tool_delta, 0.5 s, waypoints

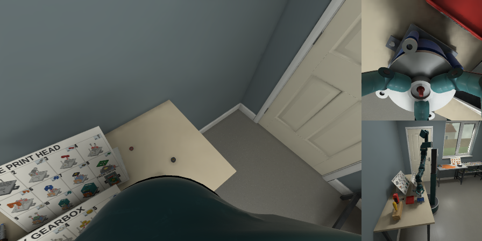R -576 698 -258, 1 100 0, 78 -1 62, 25, tips 0 -23 136, 18 10 135, -17 10 136. Base. Camera 785, 0 82 57, 100 0 0

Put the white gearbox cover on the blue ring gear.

R499500510504500500485t500505498i496494497m503494497 B500500500
